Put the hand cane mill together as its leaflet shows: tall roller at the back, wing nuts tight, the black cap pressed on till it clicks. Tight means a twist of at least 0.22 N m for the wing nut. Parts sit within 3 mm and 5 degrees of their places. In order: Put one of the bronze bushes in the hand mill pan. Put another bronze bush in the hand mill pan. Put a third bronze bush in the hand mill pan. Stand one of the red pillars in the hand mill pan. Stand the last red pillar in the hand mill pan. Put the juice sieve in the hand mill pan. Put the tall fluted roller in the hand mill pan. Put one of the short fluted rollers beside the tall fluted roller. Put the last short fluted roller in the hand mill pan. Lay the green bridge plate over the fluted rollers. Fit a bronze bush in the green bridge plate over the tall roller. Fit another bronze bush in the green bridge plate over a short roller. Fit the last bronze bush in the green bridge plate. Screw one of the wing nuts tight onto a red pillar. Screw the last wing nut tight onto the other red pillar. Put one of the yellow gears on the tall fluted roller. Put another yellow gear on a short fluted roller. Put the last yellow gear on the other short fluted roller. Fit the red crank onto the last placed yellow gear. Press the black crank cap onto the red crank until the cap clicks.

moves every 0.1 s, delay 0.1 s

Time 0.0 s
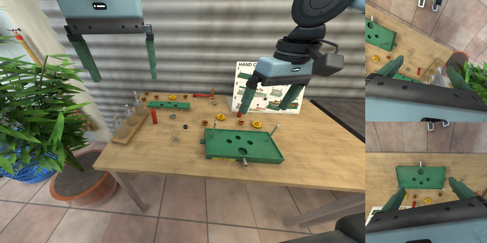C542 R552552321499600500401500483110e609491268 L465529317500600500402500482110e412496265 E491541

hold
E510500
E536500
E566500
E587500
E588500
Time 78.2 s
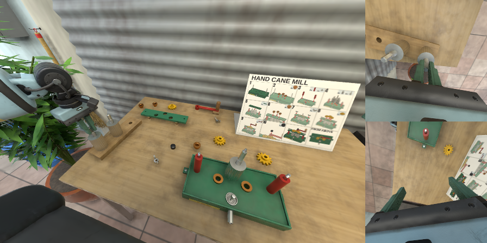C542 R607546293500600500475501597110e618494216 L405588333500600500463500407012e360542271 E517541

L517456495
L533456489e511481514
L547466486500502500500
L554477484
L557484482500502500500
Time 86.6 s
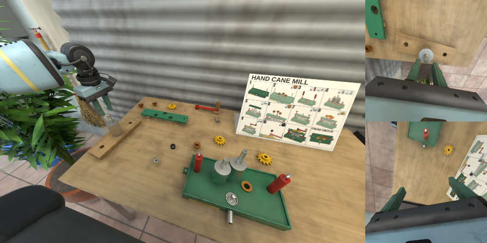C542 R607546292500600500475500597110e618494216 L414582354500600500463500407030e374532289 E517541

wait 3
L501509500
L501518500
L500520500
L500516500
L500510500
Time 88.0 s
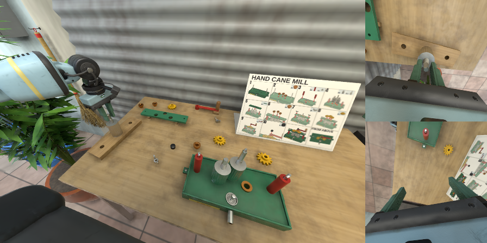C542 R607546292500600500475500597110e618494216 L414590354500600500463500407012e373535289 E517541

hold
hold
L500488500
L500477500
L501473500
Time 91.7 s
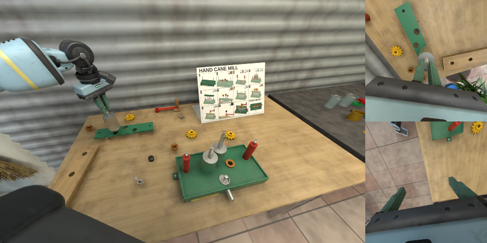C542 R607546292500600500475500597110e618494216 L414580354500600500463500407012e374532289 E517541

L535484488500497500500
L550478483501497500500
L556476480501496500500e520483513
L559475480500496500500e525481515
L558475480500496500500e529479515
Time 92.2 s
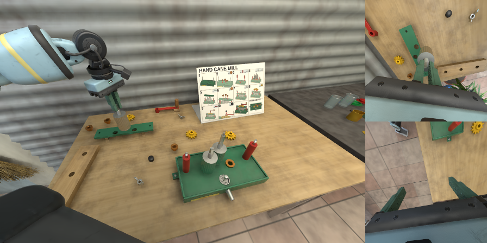C542 R607546292500600500475501597110e618494216 L437571347500600500468500405012e383525295 E517541

L559476480500496500500e533479515
L558475480500496500500e536479514
L558475480500496500500e539478512
L558475480501496500500e542478510
L558475480501496500500e545479508
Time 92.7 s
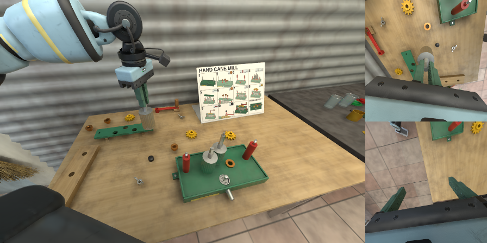C542 R607546292500600500475501597110e618494216 L470558336500600500476500403012e404513303 E517541

L558475480500496500500e549479505
L559475480500496500500e551480501
L558476480500496500500e552483498
L559475479500496499500e554483494
L558476480501496499500e555484489
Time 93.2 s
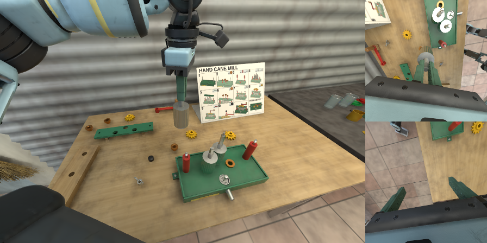C542 R607546292500600500475501597110e618494216 L502545326500600499484499401012e433503304 E517541

L559479480501496500500e560488486
L559485479500495500500e560493483
L558497480501496500500e557499482
L553513482501496500500e550508485
L538536487500496500500e532516495
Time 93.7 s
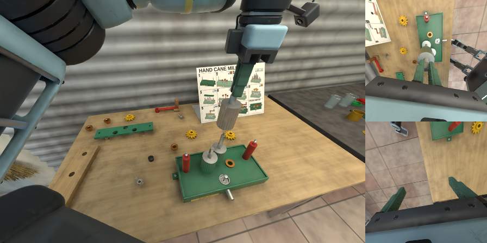C542 R607546293500600500475500597110e618494216 L538541315500600500493500400012e464502297 E517541

L521555494500496500500e513522507
L509563499500497500500e503525513
L504561499500498500500e501524513
L501549499e500520510
L499533500e500514507
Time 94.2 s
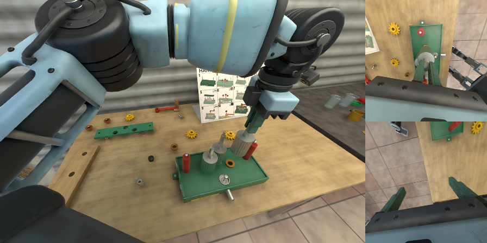C542 R607546292500600500475500597110e618494216 L545572312500600500497500400012e468514301 E517541

L499516500e499508504
L499504500e500502501
Le499500500
L499498500
hold
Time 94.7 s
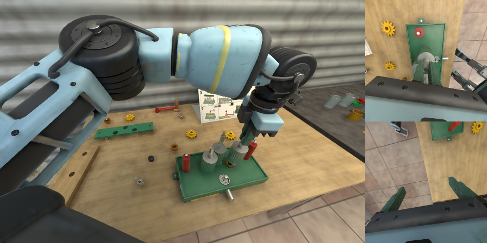C542 R607546292500600500475500597110e618494216 L545577312500600500497500400012e468516303 E517541

hold
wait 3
L499499500
L497500501
L496502501
L497503500
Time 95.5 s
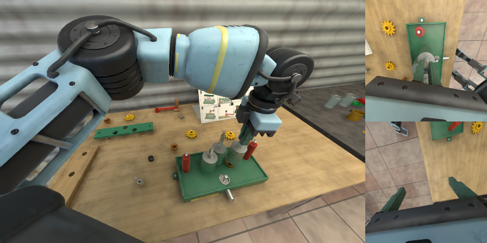C542 R607546292500600500475500597110e618494216 L544578313500600500497500400012e467516303 E517541

L499503499
L500502500
L500502500
L500501500
L500501500
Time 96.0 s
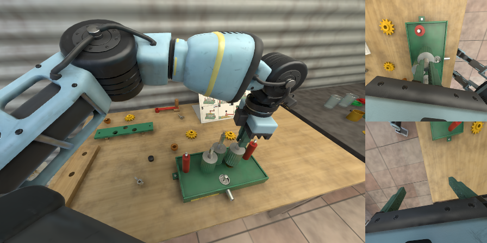C542 R607546292500600500475500597110e618494216 L543580313500600500497500400012e467518304 E517541

L500502500
L500503499
L500503499
L500504500
L500504500
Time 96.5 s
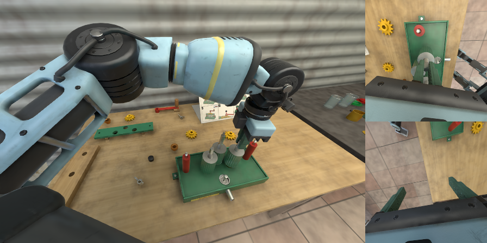C542 R607546292500600500475500597110e618494216 L543583313500600500497500400012e467519304 E517541

L500504500500500500512
L500504499
hold
L499501500
hold
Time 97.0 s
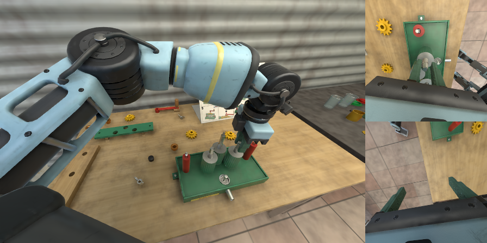C542 R607546292500600500475500597110e618494216 L544585313500600500497500400024e467520305 E517541

hold
hold
L499483500
L495466502500500500540e494481495
L481460508500498500540
L464465514500497500540
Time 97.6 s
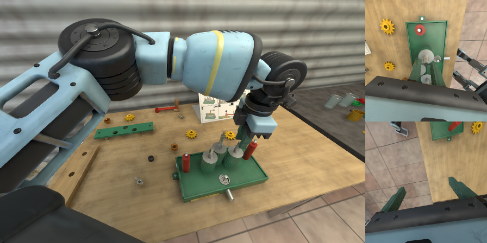C542 R607546292500600500475500597110e618494216 L541575314500600500498500400032e463513304 E517541

L452481520499497500540
L446498523499497500527
L444510523500497500500
L445517523500497500500e449505508
L446521523500496500500e452507505
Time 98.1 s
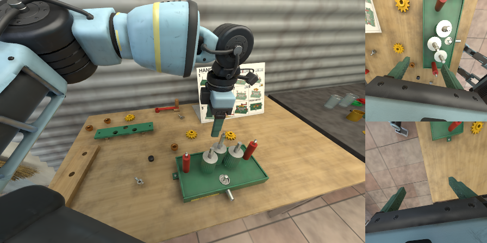C542 R607546292500600500475500597110e618494216 L514571324501600500504500400081e435512309 E517541

L447522523500496501500e454511503
L448523522500497501500e456514501
L447524522500497500500e456515498
L447523522500496500500e456515495
L447522522500496500500e462515494
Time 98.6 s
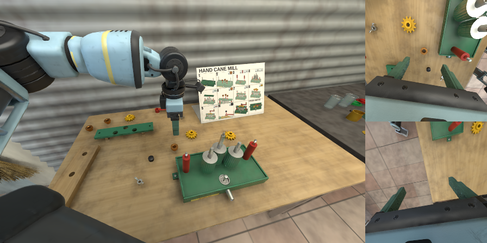C542 R607546292500600500475500597110e618494216 L484584336501600500510500401081e410519308 E517541

L447522522500497500500e463516492
L447523522500497501500e466517491
L447523523500497501500e470515490
L447523523500496500500e472514489
L447523522500496500500
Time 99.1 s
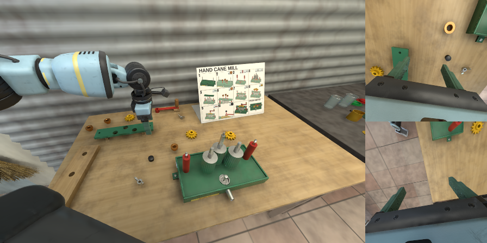C542 R607546292500600500475500597110e618494216 L451597349500600500518500402081e392528302 E517541

L447523522500497500500
L448523522500497500500
L451521521500497500500
L463518516501498501500
L476515510501498501500
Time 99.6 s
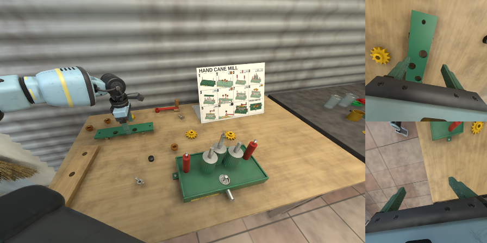C542 R607546292500600500475500597110e618494216 L426609359500600499523499403081e382536298 E517541

L489508505
L497503501
hold
hold
hold
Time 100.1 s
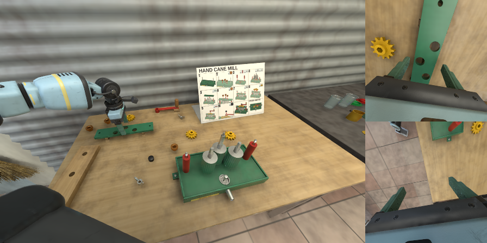C542 R607546292500600500475500597110e618494216 L422612361500600500524500403081e382538297 E517541

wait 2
L500507501
L499513502e503502504
L499515502e504501504
L500512501e502503501
L500507500
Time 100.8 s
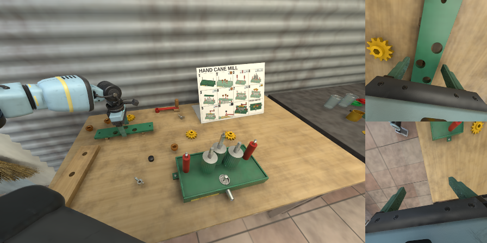C542 R607546292500600500475500597110e618494216 L422617361500600500524500403081e383539299 E517541

hold
hold
L500500500500500499460
L500500500500500499460
L500500500500500500460
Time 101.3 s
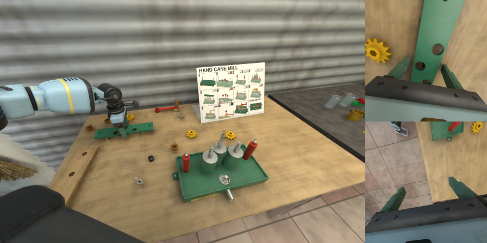C542 R607546292500600500475500597110e618494216 L421618361501600500524500403060e383539298 E517541

L500500500500500500460
L500500500500500500490
L500500500500500500490
L500500500500500500490
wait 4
L509487497
L521475494
L538469490
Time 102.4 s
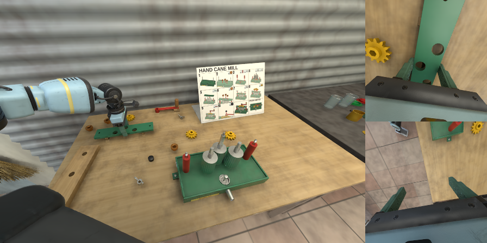C542 R607546292500600500475501597110e618494216 L424615360500600500524500403059e384537298 E517541

L550471485e517483509
L554473483e523482512
L554473483500501500500
L555474483
L554474484
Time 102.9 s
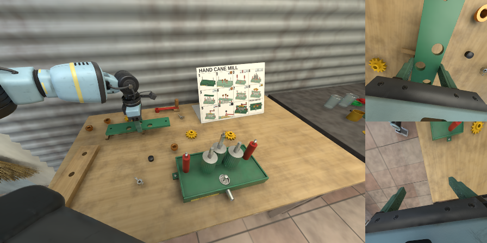C542 R607546292500600500475501597110e618494216 L455599352500600500524500403059e395529305 E517541

L554474484e534484511
L555474483500500500500e538483510
L554474483e540483508
L554474484e541484506
L554474484e543486504
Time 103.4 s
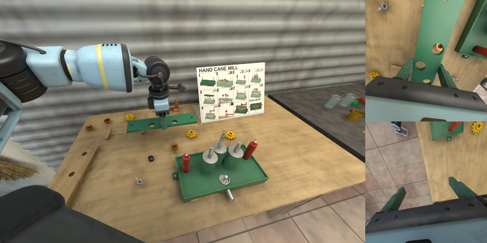C542 R607546292500600500475501597110e618494216 L482586345500600500524500403059e416520310 E517541

L554475483e545486501
L554475483e545487498
L554474484e548489496
L554474484e549491493
L551477485e549492490
